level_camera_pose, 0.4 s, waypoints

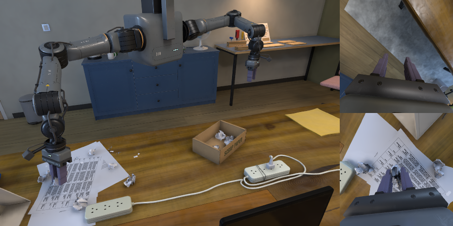R -431 555 590, -9 98 -19, -90 0 44, 26. L 505 447 1327, 0 100 0, -65 0 -76, 45. Base. Camera 624, -2 45 89, 100 4 0
R392639397491598481410500544026 L626612582500600500435500424045 B500500500

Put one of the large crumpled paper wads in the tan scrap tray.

R416636406491598481410500544001 L627612582500600500435500424045
